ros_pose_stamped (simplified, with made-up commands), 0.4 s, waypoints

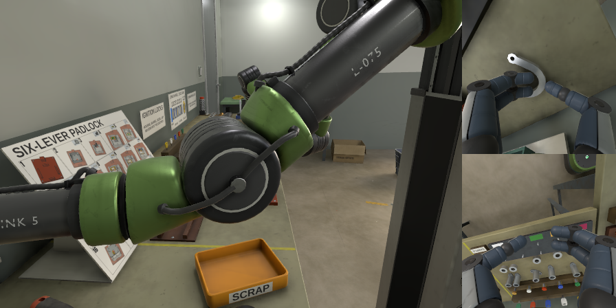R 331 -570 108, 0 0 -100, 17 98 0, 34, tips 0 -26 130, 12 25 131, -12 25 131. L 723 442 5, -8 -7 -99, 74 66 -11, 16, tips 0 17 130, 12 -16 130, -12 -16 130. Base. Camera 330 602 372, 8 -95 -30, -100 -8 -2
right_pose: {position: {x: 0.3313, y: -0.5697, z: 0.1079}, orientation: {x: 0.088, y: 0.996, z: -0.001, w: 0.002}}
right_gripper: {position: 0.0341}
right_thumb: {thumb_x: 0.0000, thumb_y: -0.0264, thumb_z: 0.1296}
right_index: {index_x: 0.0115, index_y: 0.0247, index_z: 0.1306}
right_middle: {middle_x: -0.0115, middle_y: 0.0248, middle_z: 0.1306}
left_pose: {position: {x: 0.7231, y: 0.4417, z: 0.0048}, orientation: {x: -0.408, y: -0.912, z: 0.049, w: 0.022}}
left_gripper: {position: 0.0157}
left_thumb: {thumb_x: 0.0000, thumb_y: 0.0172, thumb_z: 0.1296}
left_index: {index_x: 0.0115, index_y: -0.0155, index_z: 0.1304}
left_middle: {middle_x: -0.0115, middle_y: -0.0156, middle_z: 0.1304}
base: {forward: 0.0000, left: 0.0000, turn_left: 0.000}

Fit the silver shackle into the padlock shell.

right_pose: {position: {x: 0.3313, y: -0.5703, z: 0.1076}, orientation: {x: 0.088, y: 0.996, z: -0.001, w: 0.002}}
right_gripper: {position: 0.0335}
right_thumb: {thumb_x: 0.0000, thumb_y: -0.0260, thumb_z: 0.1303}
right_index: {index_x: 0.0115, index_y: 0.0246, index_z: 0.1308}
right_middle: {middle_x: -0.0115, middle_y: 0.0253, middle_z: 0.1306}
left_pose: {position: {x: 0.7233, y: 0.4414, z: 0.0041}, orientation: {x: -0.408, y: -0.912, z: 0.049, w: 0.022}}
left_gripper: {position: 0.0000}
left_thumb: {thumb_x: 0.0000, thumb_y: 0.0108, thumb_z: 0.1273}
left_index: {index_x: 0.0115, index_y: -0.0103, index_z: 0.1292}
left_middle: {middle_x: -0.0115, middle_y: -0.0104, middle_z: 0.1293}
base: {forward: 0.0001, left: 0.0000, turn_left: 0.000}
